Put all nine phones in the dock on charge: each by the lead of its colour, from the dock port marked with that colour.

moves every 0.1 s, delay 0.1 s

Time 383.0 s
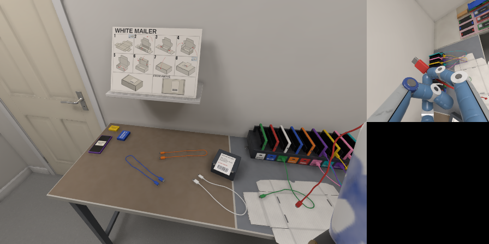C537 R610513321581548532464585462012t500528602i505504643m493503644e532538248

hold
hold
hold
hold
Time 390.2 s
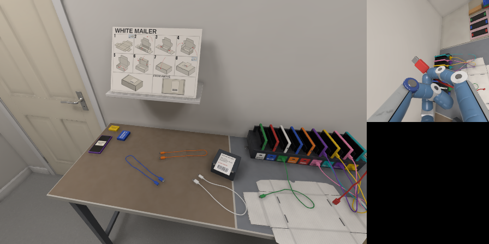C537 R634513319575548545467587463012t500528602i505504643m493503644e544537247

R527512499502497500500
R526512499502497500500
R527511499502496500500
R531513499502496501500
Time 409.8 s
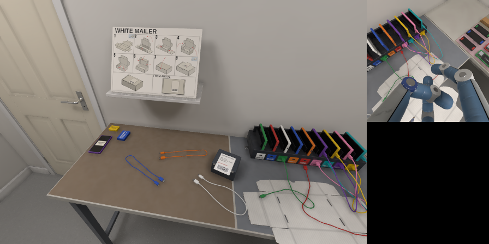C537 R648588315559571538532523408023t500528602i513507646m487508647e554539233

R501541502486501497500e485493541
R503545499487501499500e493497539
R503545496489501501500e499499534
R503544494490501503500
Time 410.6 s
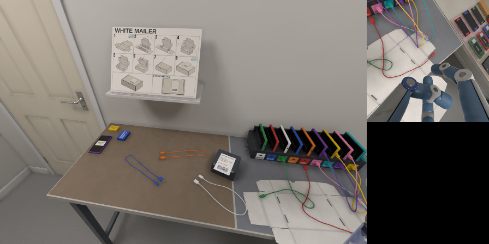C537 R649620312558580517530498405023t500528602i513507646m487508647e552538258

R500503499
hold
hold
hold
R500500502
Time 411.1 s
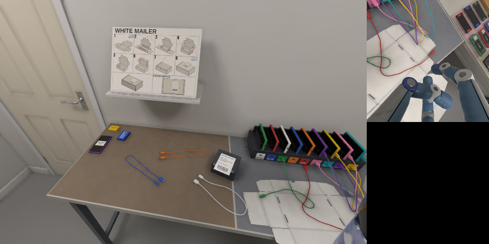C537 R649622311558580515530497405023t500528602i513507646m487508647e552538259

R502502507e504501505
R504507515499500499500e508503513
R506513523e512505521
R506520532499499500500e517508528
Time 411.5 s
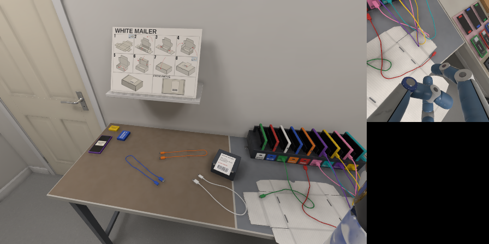C537 R651625317559580515529496405023t500528602i513507646m487508647e555540264

R507529538500500502500e524512532
R506540543502500504500e531517533
R503550547504500507500e539522531
R500557549507502510500e546527526
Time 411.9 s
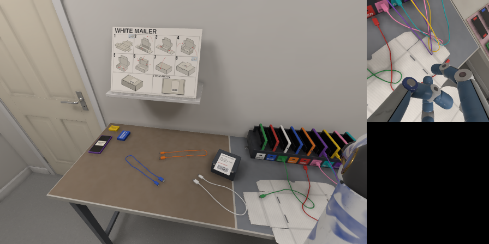C537 R653641335554583515529499404023t500528602i513507646m487508647e568547278

R497560548511504513500e551531519
R494558547515505516500e554534510
R492550545518507518500e555536500
R494538541520509519500e553538491
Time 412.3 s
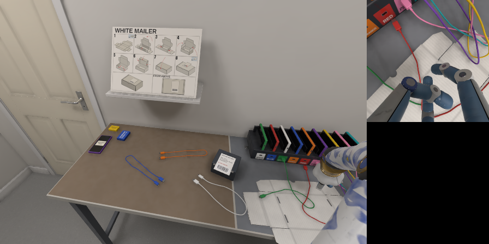C537 R650668358533589530516526405023t500528602i513507646m487508647e591561284

R499525537521511518500e549537484
R504512532521512517500e543535480
R508502526520512516500e536532477
R511496519518511513500e529528478
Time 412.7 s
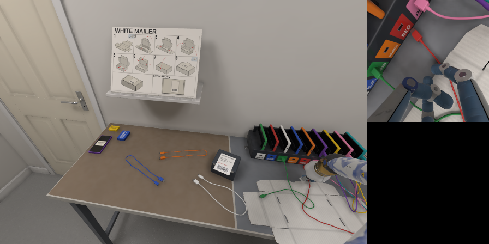C537 R651672372519584550489553416023t500528602i513507646m487508647e609576277

R512493513515510510500e521521481
R509494508510507506500e513514486
R505496503506503503500e507507492
hold
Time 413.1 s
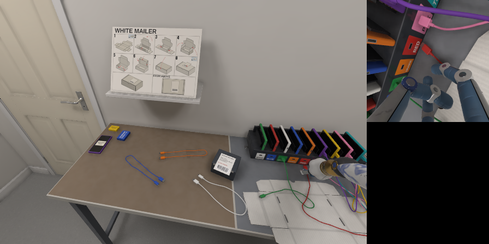C537 R654670375517579559478561424023t500528602i513507646m487508647e615583272

R500500500
hold
hold
R505503504498503501500
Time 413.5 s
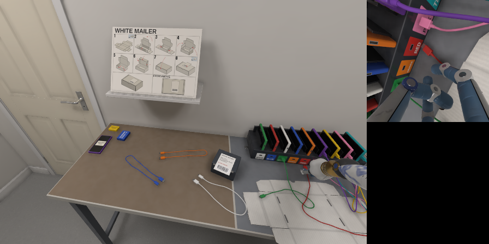C537 R654670375517579559478562424023t500528602i513507646m487508647e615583271

R510507509495507502500
R513512513494509502500
R512515513495508502500
R508514509497505501500
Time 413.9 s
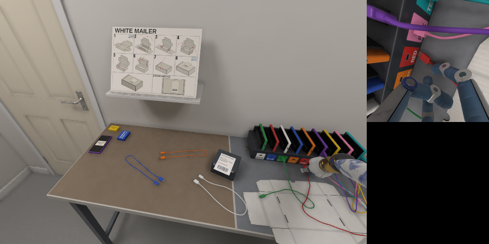C537 R659675379520583551468555423023t500528602i513507646m487508647e614588281

R504511504
R502506504499501499500
R503504507
R502503506500500500500
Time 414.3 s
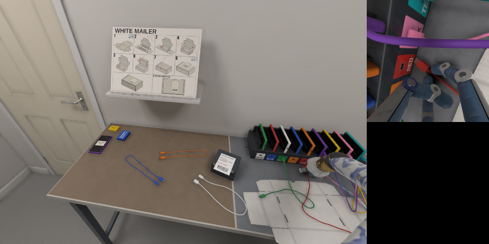C537 R661678382522584549466554423023t500528602i513507646m487508647e614591285

R500503502
hold
Ri500502501m499502501
Ri500503501m499504501
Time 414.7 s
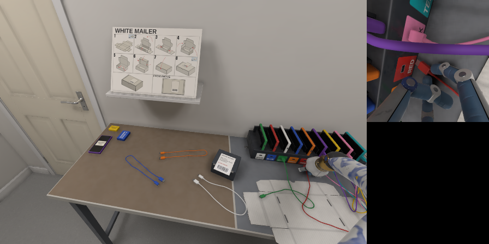C537 R661679382521584550466554423022t500528602i513507646m487507646e614592285

Ri500505502m498505502
Rt500500499i493499500m507499499
R500502500i489497495m511496495
Ri491497496m510496495
Rt500500501i497500499m504498498
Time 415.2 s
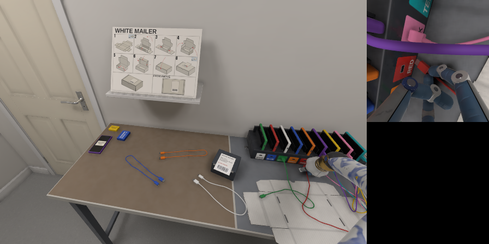C537 R661679382521584550466554423015t500528601i508505645m492505645e614592285

Ri497502500
Rt500500499
Rt500499498i498502500
hold
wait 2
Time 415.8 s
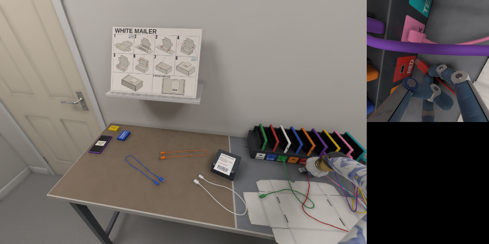C537 R661679382521584550467554423015t500527600i508505646m492505645e614592285

hold
R500496500
R500492500
R500490500t500500498i497500499m504499498
R500491500i495498498m505498498
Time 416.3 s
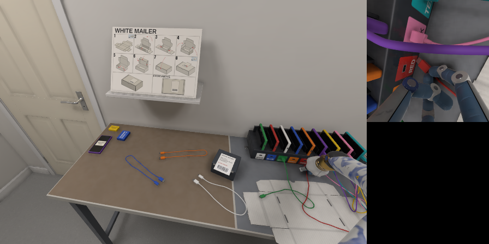C537 R661677382521584550467554423014t500527600i508507646m493505645e614591285

Ri494498497m506498497
R500498500i493498497
Ri494499498
Rt500500501i495500498m506498497
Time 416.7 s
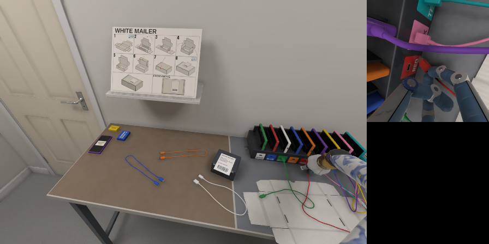C537 R661675382521584550466554423013t500527598i506505645m493504645e613590284

Ri505503500m495503500
Rt500501502
Rt500501502i505503500m495503500
Ri506503501m494503501
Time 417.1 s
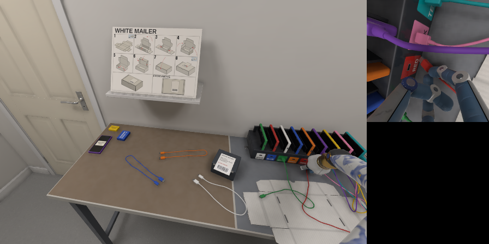C537 R661675382521584550466554423018t500528600i509507645m490506645e613590284

Rt500499498i504501501m497501501
Rt500499498i502500501m499500501
Rt500499498m500500501
Ri500499501
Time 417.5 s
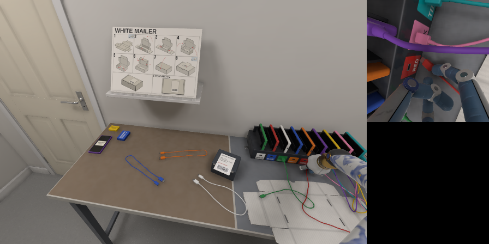C537 R661675382521584550466554423023t500527598i514508647m486508646e613590284

hold
Rt500500501
hold
Rt500501502
Rt500501502
R500499500t500501503
R500496500
R499491498
R498484494502499499500
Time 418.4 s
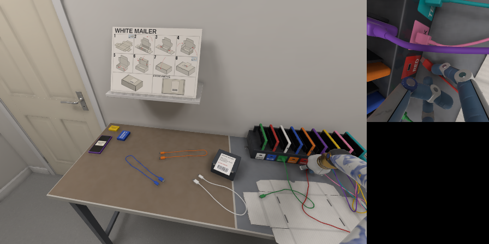C537 R661674382521584550466554423024t500528602i513508647m486508646e613589284

R496478489503497499500
R495477483504496498500
R493481481505496498500
R494488485504497499500
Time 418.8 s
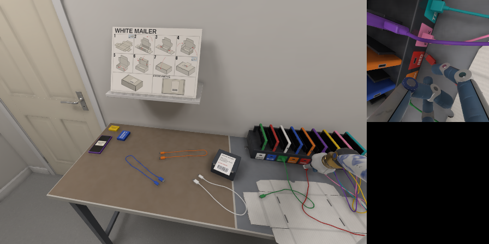C537 R659665377522581555471559425024t500528603i513508647m486508646e613581274

R497496491502498500500
R499500496
R499500499500499500500
R500499500
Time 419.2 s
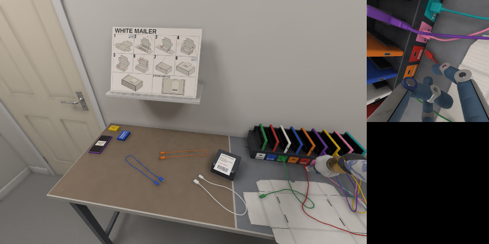C537 R658663374521579558473561426024t500528602i513508647m486508646e613579271

hold
hold
hold
R501505504499502501500
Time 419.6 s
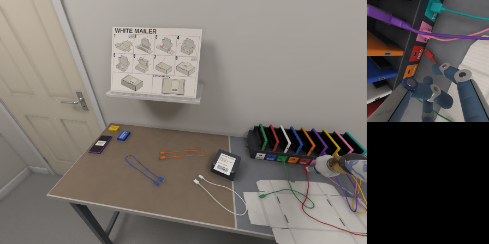C537 R658663374520579558474561425024t500528602i513508647m486508646e614579270

R503511508498504501500
R504518512496506502500
R505522515495507502500
R505523513496506501500
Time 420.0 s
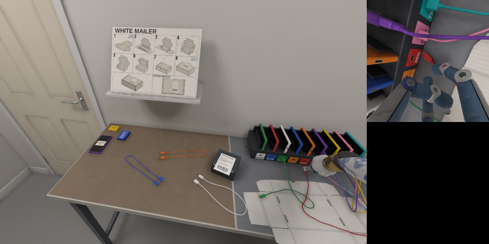C537 R659670378522583552466556425024t500528603i513508647m486508646e613584279

R503521510498504500500
R502515505499502500500
R501510503
R502506503
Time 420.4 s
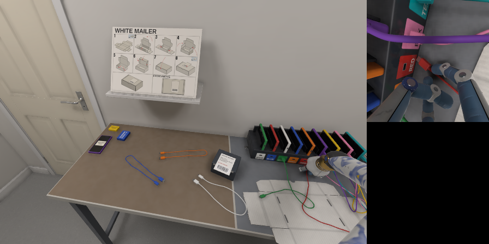C537 R661678381524584549463555425024t500528602i513508647m486508646e613589285

R503503506
R502502505
R500503502
R500502500
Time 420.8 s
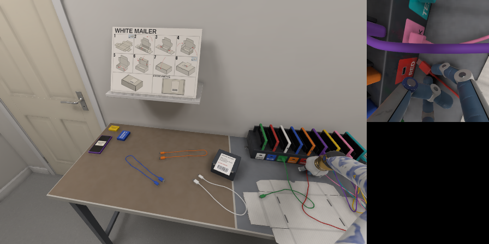C537 R661679383524584549463555425023t500528603i513507647m486508646e613591286

R500502500m500500501
hold
Ri501503501m501500502
Ri492498499m506498500
Ri489496495m510495495
Rt500500499m509496495
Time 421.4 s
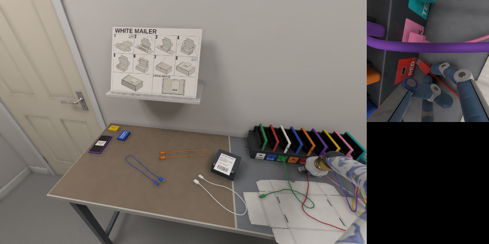C537 R661679383524584549463555425016t500528603i509506646m491505646e613591286

Rt500500498i496498497m504498497
Rt500500499
Rm503499499
Rt500500501
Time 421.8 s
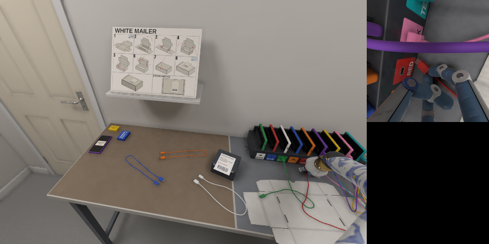C537 R661679383524584549463555425016t500528601i508505645m491505645e613592286

hold
hold
hold
R500496500t500499498
R500492499
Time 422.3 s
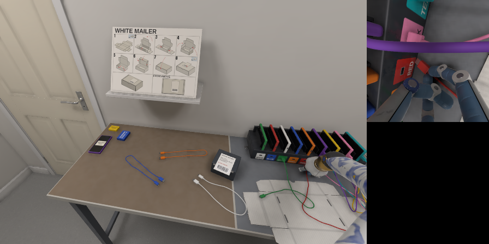C537 R661679382524584549463555425016t500528601i508505645m491505645e613591286

R500488498
R500486497m504498498
R499484494i497499498m504498498
R498485491t500501501m504499498
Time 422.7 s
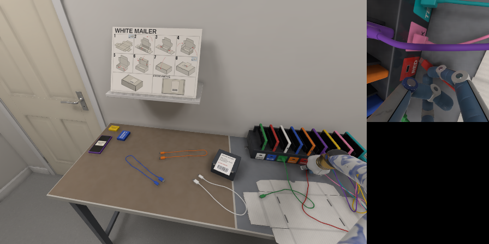C537 R661674381524584549463555425013t500527600i507504644m493503645e612587284

R498488490t500501502
R498492492
R500495496t500499498
hold
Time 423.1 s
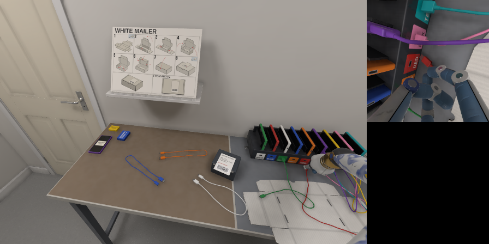C537 R661669378524584549463555425012t500528602i506504643m494503644e612584281

R500500500
hold
Ri507504503m493505502
Rt500500501
Rt500501501m494504502
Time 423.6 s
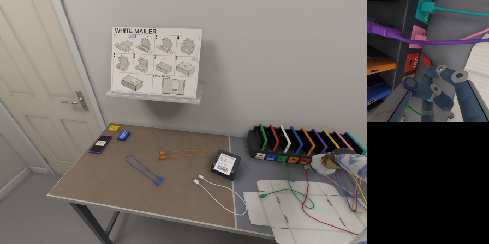C537 R661669378524584549463555425016t500527599i509505644m491505645e612584280

Rt500501502
Rt500501502i501501501
Rt500500501
Rt500499498
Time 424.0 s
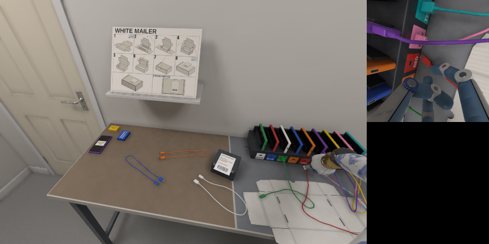C537 R661669378524584549463555425023t500527599i513508647m487507646e612584280

hold
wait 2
R497497499501503499500
R494496498502506499500
R489498496503509498500t500501501e478476511
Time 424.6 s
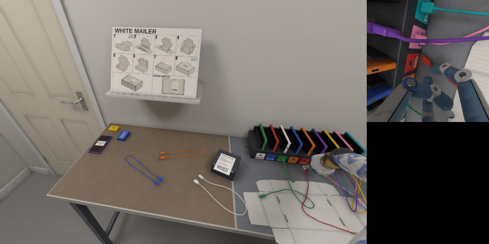C537 R659668377527583549461556427022t500527599i513508647m487507646e610580281

R487503495505511497500t500501502
R488505496504510497500t500501502
R493506497502506499500t500500502
R498505498501503500500
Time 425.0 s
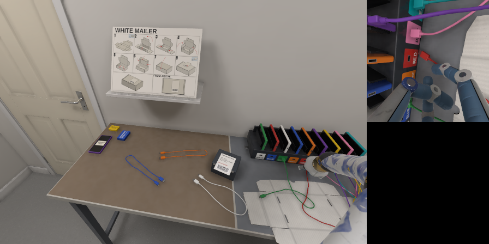C537 R655670376536579550454561436023t500528601i513508647m487507646e599572288

R500502499t500500501
hold
hold
R502502503499497500500
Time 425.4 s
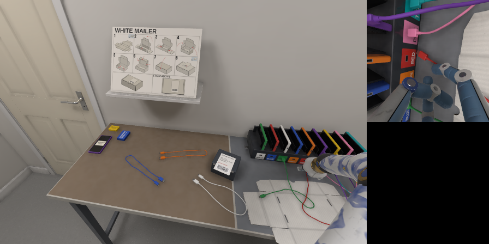C537 R655671375536579550453562437023t500528603i513508647m487507646e598572289

R505504506497495501500t500500499
R510506508496492502500
R513507510495490503500t500500501
R512510508496492502500t500500501
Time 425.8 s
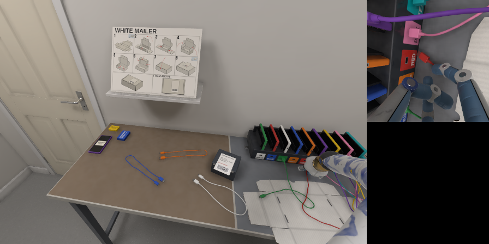C537 R659673379529583548459556428023t500528602i513508647m487507646e608582285

R507512506498495501500
R503510504
R501507502
R502505504
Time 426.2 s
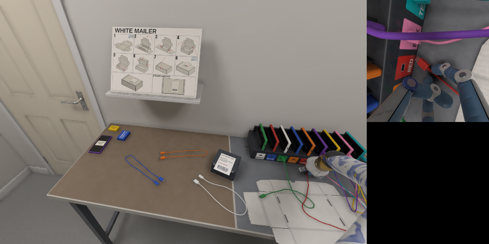C537 R661678381526584548462554425023t500528603i513508647m487507646e612588286

R503503506t500500499
R502503505
R501503502
R500503500
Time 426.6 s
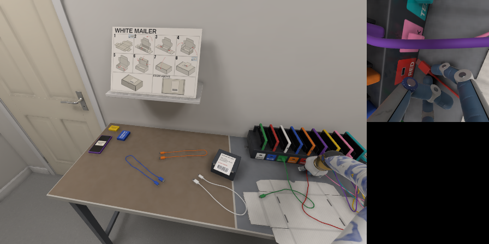C537 R661679383526584548462555426022t500528602i513507646m487507646e612590287

Rt500500501i501501501m498502501
Ri502503502m498503502
Rt500500499i502504502m497505502
Ri503505502m497506503
R500501500i504506503m496507503
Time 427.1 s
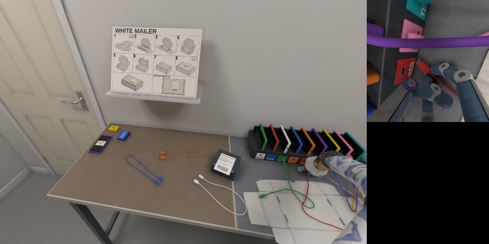C537 R662679383526584548462555426022t500528601i513507646m487507646e612590287

hold
hold
R500502499
hold
hold
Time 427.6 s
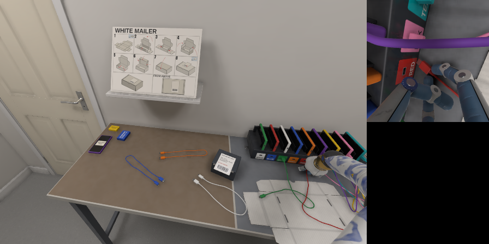C537 R662678383526584548462555426024t500528601i513508647m487509647e612590287

Rt500500502i493495499m506495499
Rt500500501i489493494m511493494
Ri490494494
Ri493496495m507496495
hold
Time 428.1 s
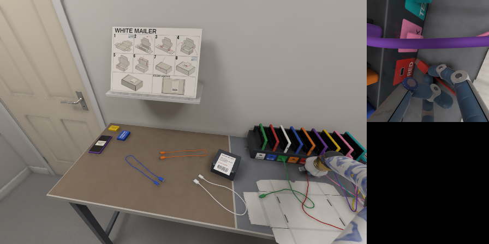C537 R661679382526584548461555426015t500528602i508504645m492504644e612590287

Ri494498497m504498498
Rt500499498
hold
Rt500499498i494497497
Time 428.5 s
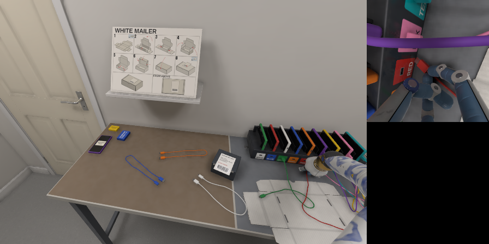C537 R661679382526584548461554426014t500528601i508504645m493504644e612590287

Rt500500498
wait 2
Rt500500502
R499499500
R499499499t500501503
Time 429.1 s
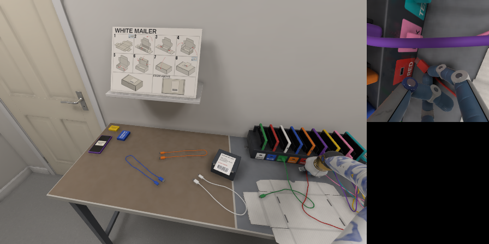C537 R661679382526584548461554426013t500528600i508504645m493503644e612590287

R499498499
R499497498t500500498m505498497
R499495497m506497496
R498491496
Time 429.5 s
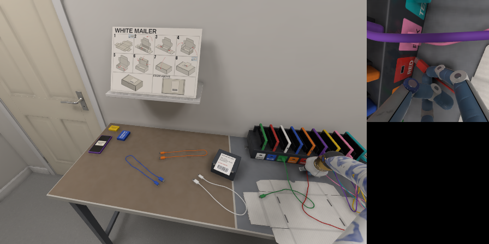C537 R661678381526584548462555426012t500528600i506502644m493502644e612588286

R496487494
R495483492
R495482491
R497488494
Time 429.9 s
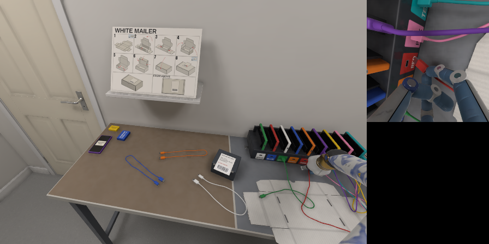C537 R659670378526584548462555426011t500528599i506501644m493501643e610582282

R499495498
hold
hold
R500500500500497501500
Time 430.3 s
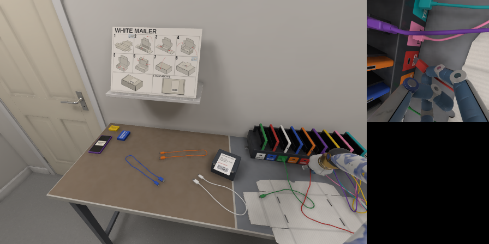C537 R659670377526584548462555426011t500528599i506501644m493501643e610582282

R501500499501494501500
R504500498501490501500
R505498498502487500500
R505499498502485501500
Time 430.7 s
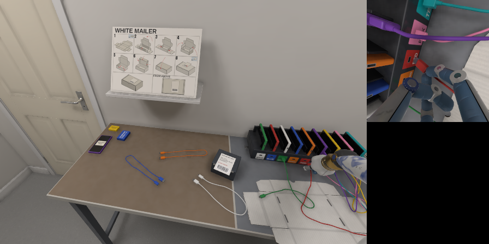C537 R660670377517583553473556421011t500528599i506501644m493501643e615587276

R504499498502486501500
R503500498502489501500
R502499499501492500500
R502499499501495500500
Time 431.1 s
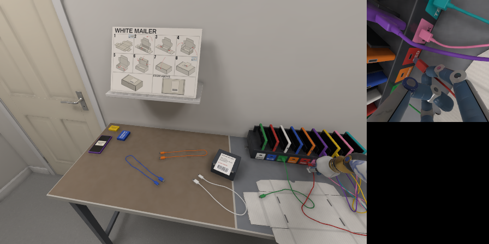C537 R661669377508582556484557419011t500528599i506501644m493501643e620594272

R500500500
hold
hold
R501500506502502500500
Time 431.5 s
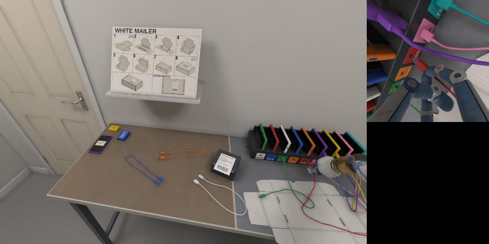C537 R661670377507582557486557419011t500528599i506501644m493501643e621595271

R501501511503504499500
R499503510
R497504506
R497504504
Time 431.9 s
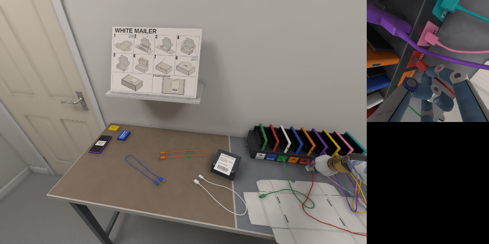C537 R661671380510580559483560421011t500528599i506501644m493501643e620596274

R497504503
R499502502
hold
R501498504
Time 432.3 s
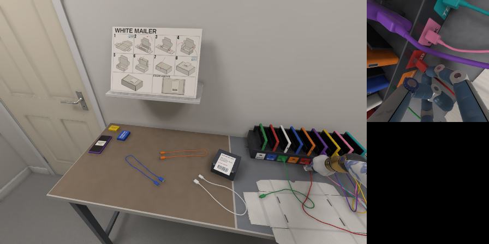C537 R660672381510580559483560421011t500528599i506501644m493501643e620597275

R501497507
hold
Ri496496497m505495496
hold
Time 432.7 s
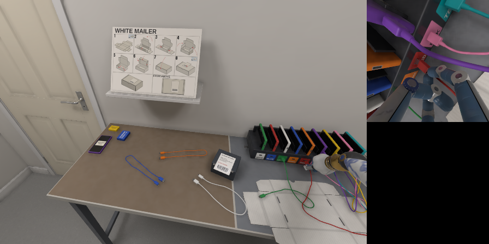C537 R661671382510581558483559421013t500528599i507504644m493504644e620597276

Rt500500501i496495497
Rm504494497
R500500501t500500502
R499500498
R500499494
R500497490t500500498i496498498
